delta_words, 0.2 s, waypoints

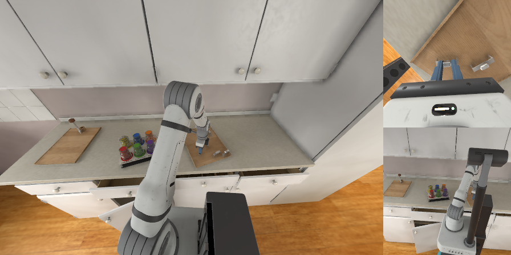R 64 689 560, 0 100 -1, 33 1 94, 21. Base. Head -87 41. Camera 742, 0 66 76, 100 0 0

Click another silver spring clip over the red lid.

R left 12 up 30 near 2 cw 3 close 8 B500500500
